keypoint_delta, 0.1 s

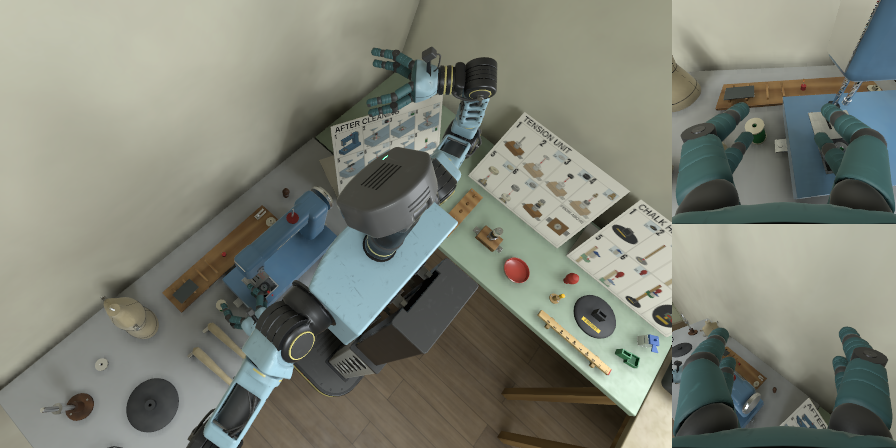R 167 675 627, -95 28 12, 9 -10 99, 112, tips 19 -66 131, 19 66 131, -19 66 131, -19 -66 131. L -147 1191 239, -59 42 69, 76 0 65, 75, tips 19 47 132, 19 -44 132, -19 -44 132, -19 44 132. Base. Camera 1290, 11 92 38, 99 -12 0

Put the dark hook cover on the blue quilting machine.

R499500501501500500501501500 L433496505499514496496513484t500502500i500496499m500496499r500504499 B500500500
